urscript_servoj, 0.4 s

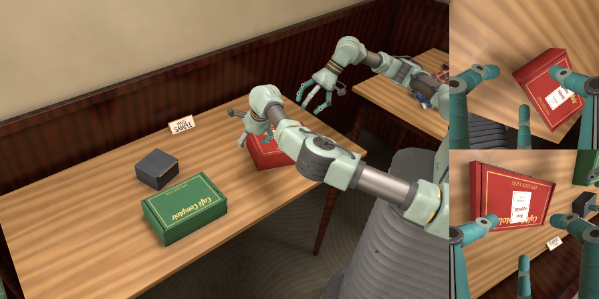R joints 65 59 -46 107 -122 97 170, 540 -276 997, 37 42 -83, 82 26 50, 76, tips 0 -46 146, 40 23 146, -40 23 146. L joints 97 3 -97 52 -103 78 -22, 673 -55 963, 25 -28 -93, 61 -70 38, 74, tips 0 45 146, 39 -22 146, -39 -22 147. Torso joints 324. Base. Camera 345 884 1796, 31 -68 -67, -91 -42 0
servoj([1.1391, 1.0286, -0.7982, 1.8596, -2.1285, 1.6934, 2.9683]) # right
rq_move(118) # right
set_thumb([0.000, -0.046, 0.146]) # right
set_index([0.040, 0.023, 0.146]) # right
set_middle([-0.040, 0.023, 0.146]) # right
servoj([1.6862, 0.0460, -1.6994, 0.9089, -1.7921, 1.3630, -0.3872]) # left
rq_move(123) # left
set_thumb([0.000, 0.045, 0.146]) # left
set_index([0.039, -0.022, 0.146]) # left
set_middle([-0.039, -0.022, 0.147]) # left
set_torso([0.324])
set_base([0.000, 0.000, 0.0000])

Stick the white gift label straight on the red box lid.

servoj([1.1391, 1.0759, -0.7783, 1.8779, -2.0895, 1.7113, 2.9463]) # right
rq_move(117) # right
set_index([0.041, 0.023, 0.146]) # right
servoj([1.6853, 0.0450, -1.6996, 0.9055, -1.7918, 1.3629, -0.3895]) # left
rq_move(121) # left
set_base([0.000, 0.000, -0.0002])
